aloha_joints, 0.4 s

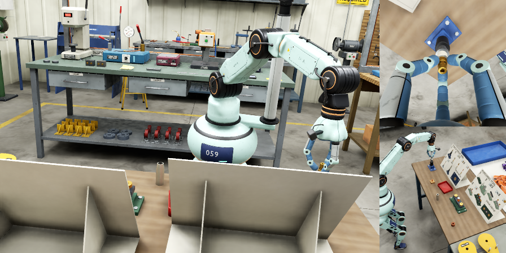R joints -35 44 55 -5 74 -168, 517 366 164, 0 0 -100, -91 -41 0, 17, tips 0 -15 147, 15 9 147, -14 8 147. Torso joints 271. Base. Camera 1483 193 561, -93 -21 -32, -24 97 6
[-0.615, 0.768, 0.961, -0.083, 1.300, -2.928, 0.12, 0.000, -0.015, 0.147, 0.015, 0.009, 0.147, -0.014, 0.008, 0.147, 0.271, 0.000, 0.000, 0.000]

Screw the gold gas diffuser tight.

[-0.615, 0.769, 0.959, -0.083, 1.301, -2.928, 0.00, 0.000, -0.009, 0.146, 0.010, 0.005, 0.145, -0.009, 0.004, 0.145, 0.270, 0.000, 0.000, 0.000]
